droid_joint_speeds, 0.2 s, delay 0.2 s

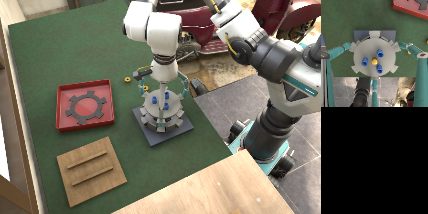R joints 15 125 14 120 -55 80 -8, 439 -296 109, 0 0 -100, -76 -65 0, 150, tips 0 -81 200, 71 41 200, -70 41 200. Torso joints 135. Camera 817 47 787, -43 -40 -81, -70 72 2

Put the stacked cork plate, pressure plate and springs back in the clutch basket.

[-0.04, -0.02, -0.04, 0.04, -0.06, -0.07, 0.02, 0.23, 0.000, 0.000, 0.000, 0.000, 0.000, 0.000, 0.000, 0.000, 0.000, 0.000]
